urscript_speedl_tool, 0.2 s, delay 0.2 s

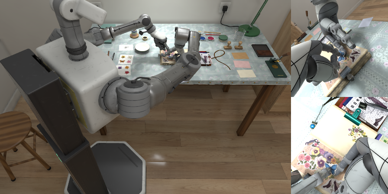R 164 880 1142, -63 75 19, 78 61 13, 35, tips 10 0 134, 19 55 135, 7 47 73, -11 44 65. L 98 870 1204, 6 100 -6, -94 8 35, 0, tips 27 -85 101, 31 -118 131, 6 -44 70, -10 -41 64. Camera 1666, 0 75 67, 100 0 0

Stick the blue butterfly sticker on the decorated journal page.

speedl(in_tool([0.000, 0.000, 0.000, 0.00, 0.00, 0.00]), a=5) # right
rq_move(169) # right
set_thumb([0.000, 0.000, 0.000]) # right
set_index([0.000, 0.000, 0.000]) # right
set_middle([0.000, 0.000, 0.000]) # right
set_ring([0.000, 0.000, 0.000]) # right
speedl(in_tool([0.001, -0.001, 0.025, 0.00, 0.00, 0.00]), a=5) # left
rq_move(255) # left
set_thumb([0.000, 0.000, 0.000]) # left
set_index([0.000, 0.000, 0.000]) # left
set_middle([0.000, 0.000, 0.000]) # left
set_ring([0.000, 0.000, 0.000]) # left
